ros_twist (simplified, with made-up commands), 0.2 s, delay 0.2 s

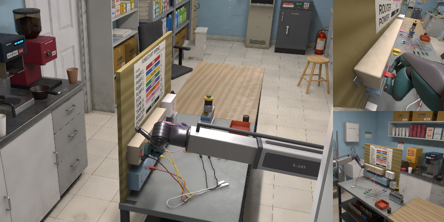R 847 10 183, 48 6 -88, -5 -99 -10, 0, tips 14 36 104, 19 61 104, 7 33 70, -7 29 64, -17 31 56. Base. Camera 385 1384 1028, 24 -89 -40, -96 -27 2

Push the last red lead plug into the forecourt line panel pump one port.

twist: {linear: {x: 0.000, y: 0.000, z: 0.000}, angular: {x: 0.00, y: 0.00, z: 0.00}}
gripper: {position: 0.008}
thumb: {thumb_x: 0.003, thumb_y: -0.039, thumb_z: 0.000}
index: {index_x: -0.008, index_y: 0.038, index_z: 0.006}
middle: {middle_x: 0.000, middle_y: 0.003, middle_z: 0.043}
ring: {ring_x: -0.002, ring_y: 0.003, ring_z: 0.027}
little: {little_x: 0.000, little_y: 0.000, little_z: 0.029}
cmd_vel: {linear: {x: 0.000, y: 0.000}, angular: {z: 0.00}}
